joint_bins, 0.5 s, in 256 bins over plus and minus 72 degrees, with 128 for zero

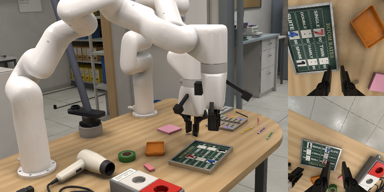R joints 65 37 -51 90 31 68 -7, 590 -67 167, 0 0 -100, 25 -97 0, 28. L joints 7 13 26 130 -2 37 -63, 449 71 80, -1 -8 -100, -99 11 1, 21. Camera 937 -922 490, -55 79 -25, 83 56 -6

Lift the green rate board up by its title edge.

128 132 127 125 131 129 148 79 130 129 126 129 126 125 138 60
